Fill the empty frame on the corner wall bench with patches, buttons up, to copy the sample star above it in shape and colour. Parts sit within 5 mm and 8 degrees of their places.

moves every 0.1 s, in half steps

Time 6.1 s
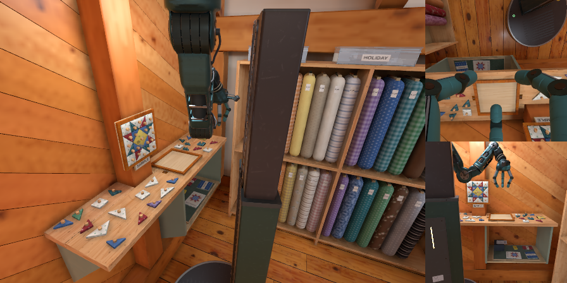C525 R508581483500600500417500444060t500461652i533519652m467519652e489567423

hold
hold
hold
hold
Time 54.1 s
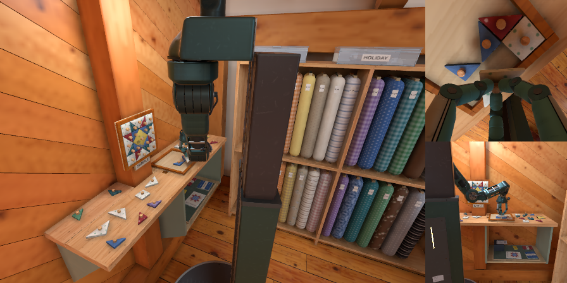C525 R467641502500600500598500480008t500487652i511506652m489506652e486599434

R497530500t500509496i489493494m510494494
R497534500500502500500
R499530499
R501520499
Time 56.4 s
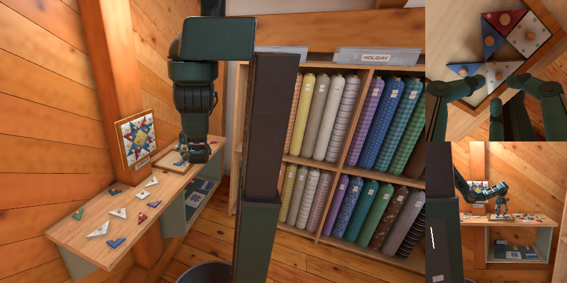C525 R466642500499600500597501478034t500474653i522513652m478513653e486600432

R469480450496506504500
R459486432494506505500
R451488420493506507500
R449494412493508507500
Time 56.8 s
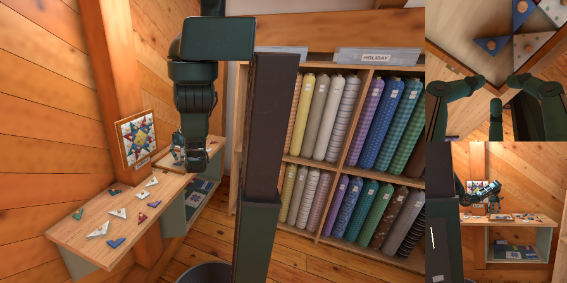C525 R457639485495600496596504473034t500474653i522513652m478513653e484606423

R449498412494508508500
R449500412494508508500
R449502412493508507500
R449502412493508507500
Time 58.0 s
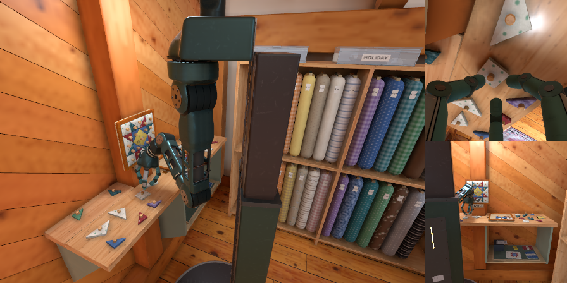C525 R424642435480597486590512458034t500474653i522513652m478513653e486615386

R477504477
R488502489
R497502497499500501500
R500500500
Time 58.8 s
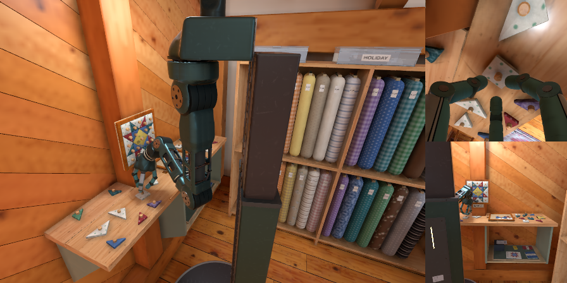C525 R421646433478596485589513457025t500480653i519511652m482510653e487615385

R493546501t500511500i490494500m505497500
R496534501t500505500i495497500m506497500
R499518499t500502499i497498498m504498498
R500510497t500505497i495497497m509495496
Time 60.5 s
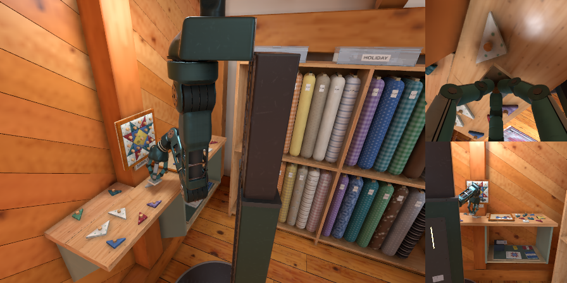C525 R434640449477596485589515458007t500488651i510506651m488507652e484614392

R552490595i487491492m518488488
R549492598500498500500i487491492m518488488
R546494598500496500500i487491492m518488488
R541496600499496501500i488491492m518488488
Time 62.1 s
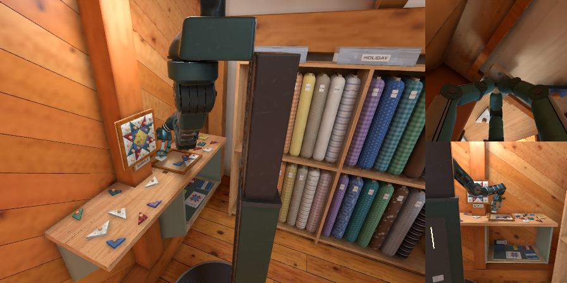C525 R427640502481597482595513470007t500488651i510506651m489507652e472590443

Ri488490492m517487488
R499504499501498499500i489490492m517487488
R492518499507496496500i489490492m517487488
R485532498513492494500i489490493m517487488
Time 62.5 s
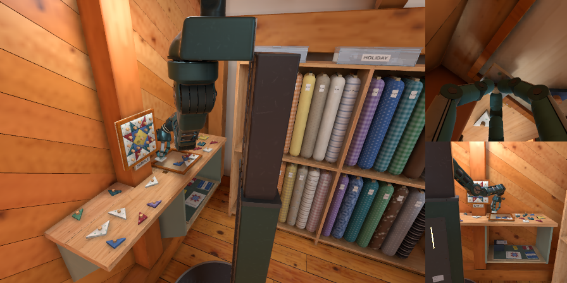C525 R426643502483597485595512473007t500488651i510506651m489507652e471590443

R486530496i489490493m517486488
R493518498i489490493m517486488
R500514500i489490493m517486488
R500514500i489490493m517486488
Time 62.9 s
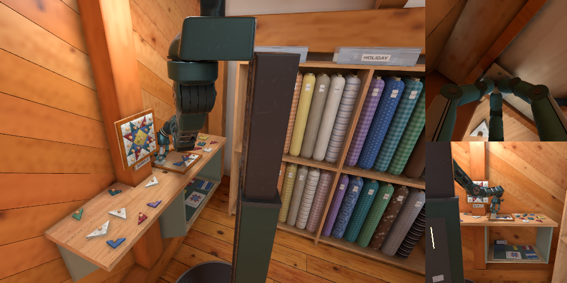C525 R425647502485598488596512475007t500488651i510506651m489507652e470591442

R499512499i489490493m517486488
R493510498i489490493m516486488
R493508498i490490493m516486488
R496508498i490490493m516486488
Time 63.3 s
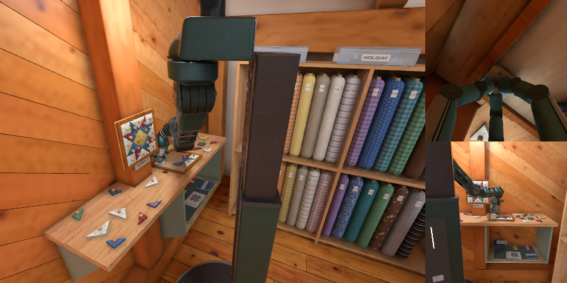C525 R424649502485598488596512475007t500488651i510506651m489507652e470591442

Ri490490493m516486488
Ri490490493m517486488
Ri490490493m517486487
Rt500513493i490490493m517486487
Rt500510495i492492495m513489491
R501502499500502500500t500503499i497497499m505496498
R501500499t500499500i501500500m499500500
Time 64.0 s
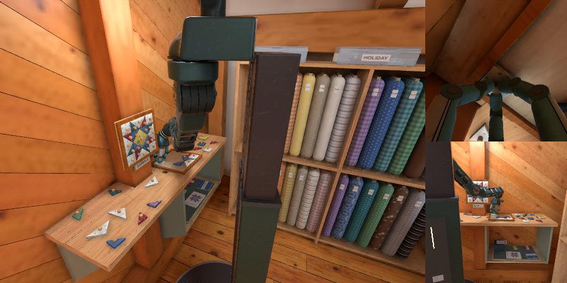C525 R424649502484598488596512474008t500488652i510506651m488507652e470591441

Rt500499500i501501500
R499498499499498499500t500498500i502501500m499501500
R499496499i502501500m498501500
R500490500t500494499i506503500m495503499
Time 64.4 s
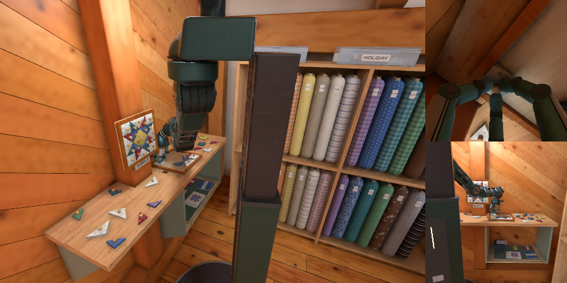C525 R424649502485598487596511475013t500485652i512507651m486508653e469591442

R504480502t500490500i510506501m491505500
R508472503
R524466500501500501500t500494501
R541466495m498501500
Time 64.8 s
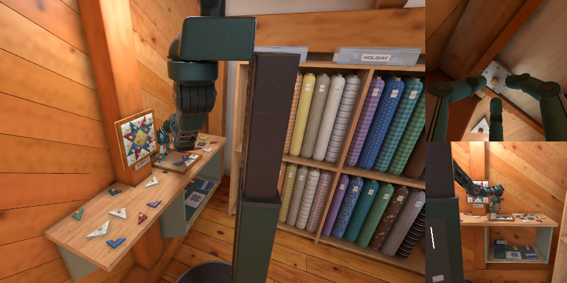C525 R426644502485598488596512475033t500475652i521512652m478513653e471591441

R558476484503502503500
R568486474503502503500
R578492455504502504500
R579492438507502505500
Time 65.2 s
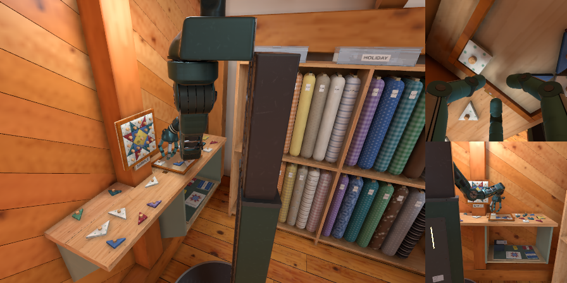C525 R440640497482598491595515474034t500474653i522513653m478513652e478599434

R559494416508500503500
R530494401508500501500
R501498392510498496500
R477500389510496496500
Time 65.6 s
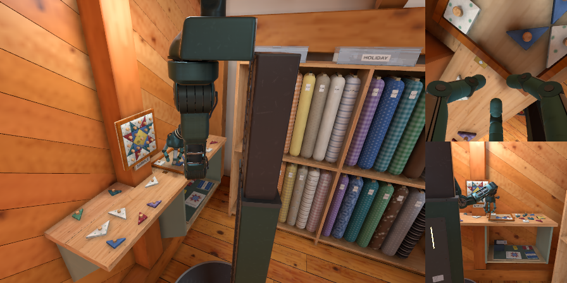C525 R448638478481598498595518475034t500474653i522513653m478513652e483610413

R464500393510496496500
R460502397510496496500
R458502395510496496500
R457502397510494499500
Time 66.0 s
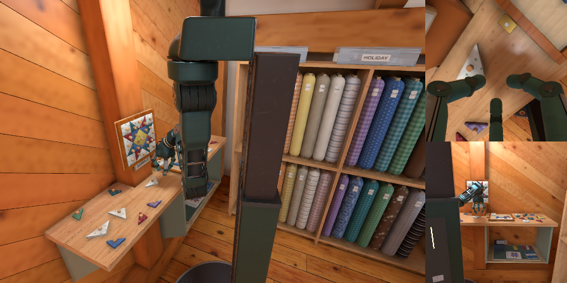C525 R440639456484599506596517479034t500474653i522513653m478513652e485614392

R457500397510494499500
R457502397510494499500
R454502397511494501500
R451502399511494501500
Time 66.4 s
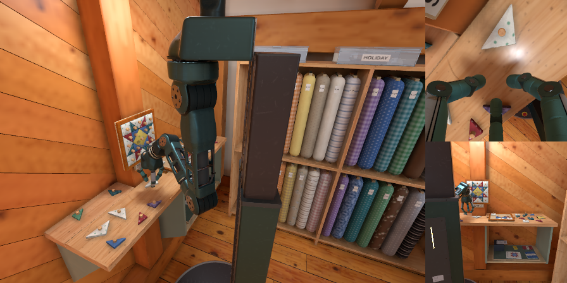C525 R430639434485598514597517485034t500474653i522513653m478513652e493614377

R445502405511492501500
R436504412510490499500
R421506429507492499500
R405508450506494498500
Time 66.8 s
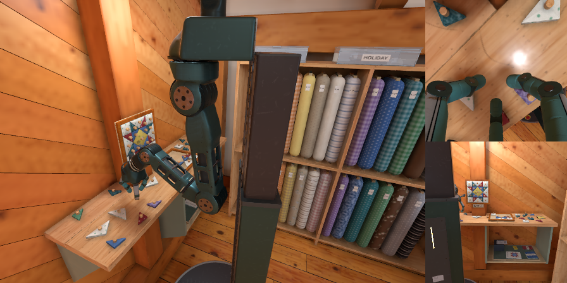C525 R417640416485597521598517491034t500474653i522513653m478513652e499614380

R399510488502498496500
R398510523496504496500
R406510554493512495500
R418510567493518495500
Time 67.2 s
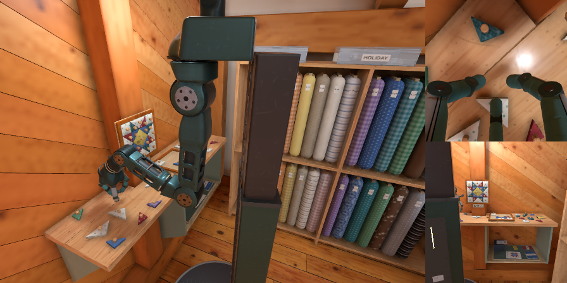C525 R396642419489597520598513488034t500474653i522513653m478513652e478614388

R439508573493518495500
R459504568495516497500
R478500551497512497500
R489500533499508499500
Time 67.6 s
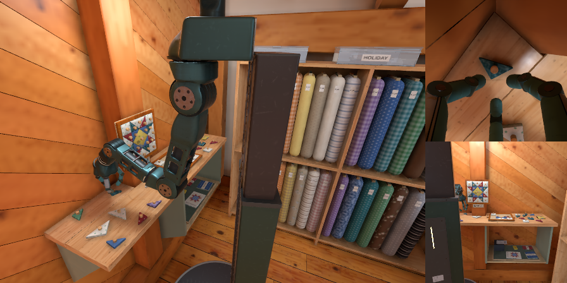C525 R387643433495598517597509476034t500474653i522513653m478513652e464611395

R496500517
hold
hold
hold
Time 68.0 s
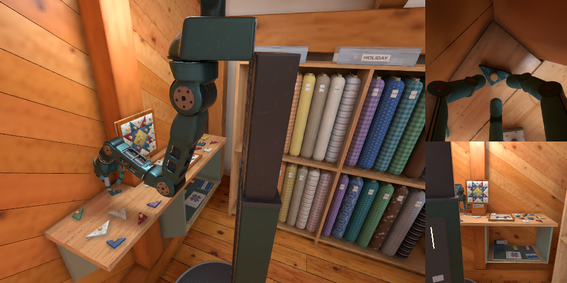C525 R386643435495598517596509475034t500474653i522513653m478513652e463610396

R498524504t500506500i495497500m505497500
R495544507t500511500i490494500m510494500
R494546508t500512500i489494500m510494500
R493532507t500503499i496498499m504498499
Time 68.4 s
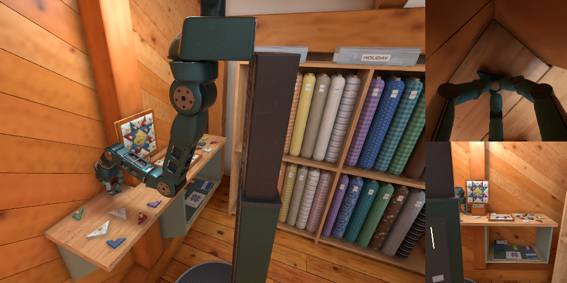C525 R385651436496598517596509475014t500485653i513508653m486508653e463611395

R496518504t500507497i491495495m509495495
R500510500t500501499i499499499m501500500
Rt500506498i492496497m505497498
Rt500509496i486492493m511494495
Rt500513494i482489489m515492492
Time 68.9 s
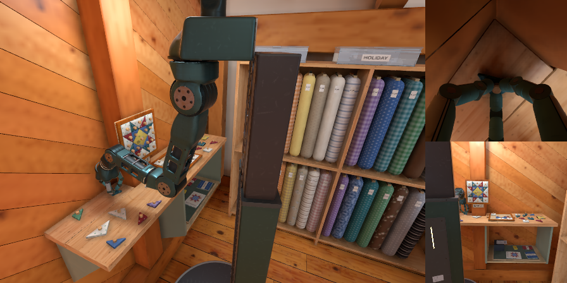C525 R385652436495598517596509475008t500488651i512507652m490506650e463611396

R500502500
R503490500
R504478496
R510464484501498501500t500509495i485491491m512493493
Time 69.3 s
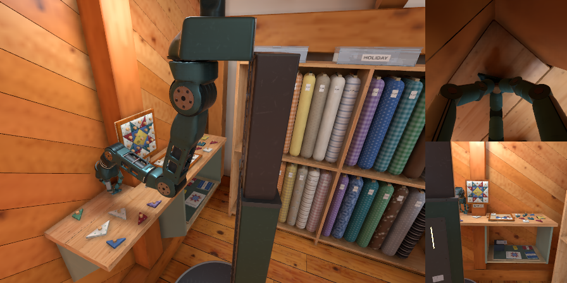C525 R385649436495598517596509475007t500488651i512507652m490506651e463611395

R516456467503496500500t500507496i488493493m509495495
R523466450504490502500
R532480437507486502500t500509496i486492492m511494494
R553488430510482502500t500511495i484491491m513493493
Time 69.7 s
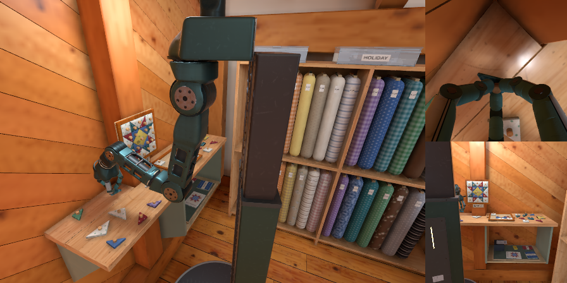C525 R391643425492597521598512483008t500488651i512507652m490506651e469613391

R575488431511480504500t500512494i483490489m515492491
R595488445511480504500m515492491
R605488468511484504500m515492491
R605490504505490503500m515492491
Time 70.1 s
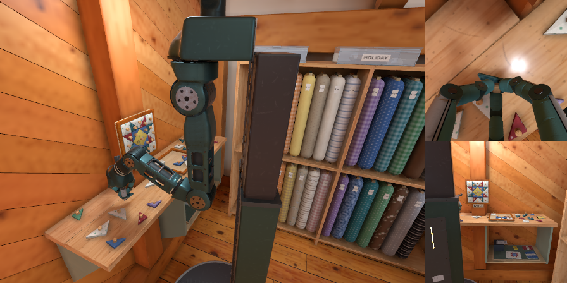C525 R411640415486595527599515497007t500488651i512507652m490506651e491615384

R598492539501494501500
R587494568
R574498584499500499500
R561498593497500500500
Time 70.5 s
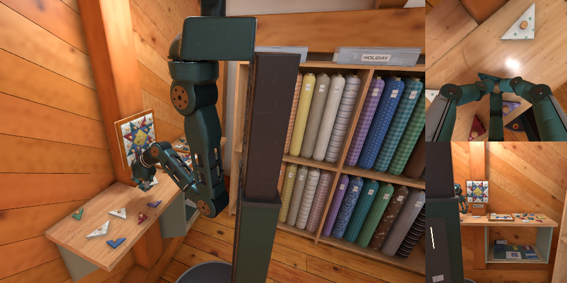C525 R428639430484595526599516499007t500488651i512507652m490506651e501613374

R552498601496500498500t500509496i485492492m512494493
R549500606496500498500t500511494i483491490m514493491
R547500608496498498500i482490490m515493491
R547500608496498498500t500507496i487493493m510496494
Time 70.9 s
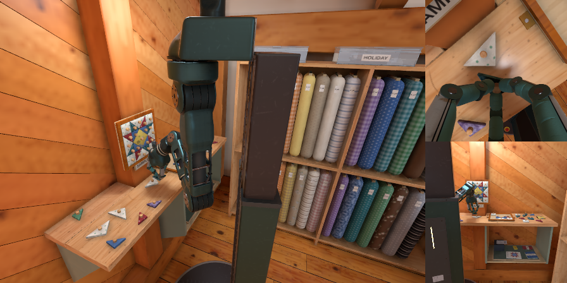C525 R437639449484596523599517499007t500488651i512507652m490506651e489615381

R546498606496498498500t500508496i487493492m511495494
R542498607496496498500i487493493m510496495
R537498609496496498500i487493493m510496495
R530500610496496498500t500508496i487493493m510496494
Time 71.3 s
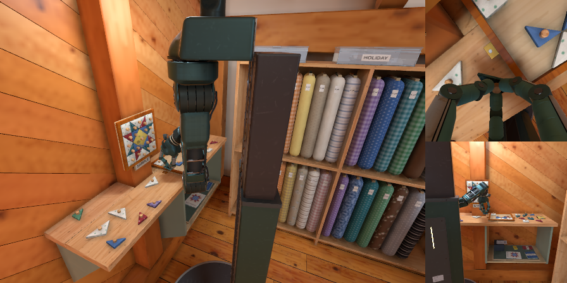C525 R447638474484597519599516502008t500488651i512507652m490506651e484613401

R524500612496494498500i487493493m511495494
R510502611496492498500t500509496i486492492m512494493
R493502610497492497500t500510495i484491490m514494492
R462506595498492494500t500512494i482490489m515493491
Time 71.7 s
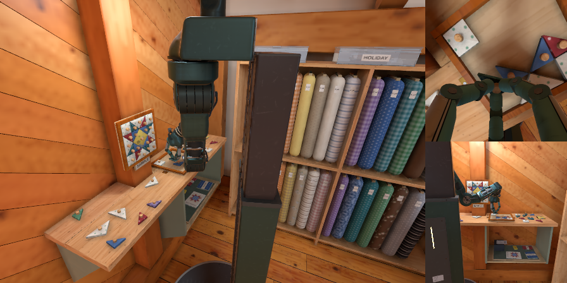C525 R448639497484598514599515507008t500488651i512507652m490506651e483605424

R433506581499492493500i482491489m515493491
R423508558502492493500i482491489m515493491
R427506538503494495500t500511494i482491489m515493491
R443504521503496495500i482491489m515493491
